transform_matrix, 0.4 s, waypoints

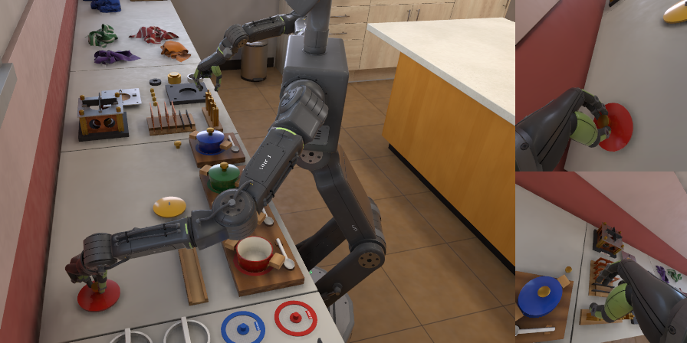R 383 -333 229, -1 0 -100, 100 0 -1, 42, tips 15 18 124, 23 75 125, 6 76 125, -10 40 66, -22 39 60. L 510 490 46, -2 0 -100, -79 62 2, 19, tips 16 -28 124, 24 -62 125, 5 -63 125, -10 -42 56, -22 -42 51. Base. Camera 70 1233 936, 6 -83 -56, -99 -10 4
right matrix: -0.002 1.000 -0.011 0.383 1.000 0.002 0.004 -0.333 0.004 -0.011 -1.000 0.229; gripper: 0.042; thumb: 0.015 0.018 0.124; index: 0.023 0.075 0.125; middle: 0.006 0.076 0.125; ring: -0.010 0.040 0.066; little: -0.022 0.039 0.060
left matrix: -0.618 -0.786 -0.020 0.510 -0.786 0.618 0.004 0.490 0.009 0.019 -1.000 0.046; gripper: 0.019; thumb: 0.016 -0.028 0.124; index: 0.024 -0.062 0.125; middle: 0.005 -0.063 0.125; ring: -0.010 -0.042 0.056; little: -0.022 -0.042 0.051
base: 0.000 0.000 0.000

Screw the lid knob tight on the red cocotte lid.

right matrix: -0.003 1.000 -0.013 0.385 1.000 0.003 0.004 -0.333 0.005 -0.013 -1.000 0.228; index: 0.024 0.076 0.125; little: -0.021 0.039 0.060
left matrix: -0.810 -0.586 -0.012 0.509 -0.587 0.810 0.013 0.490 0.002 0.017 -1.000 0.042; gripper: 0.004; thumb: 0.016 -0.048 0.118; index: 0.023 -0.053 0.122; middle: 0.005 -0.053 0.121
base: 0.000 0.000 0.001
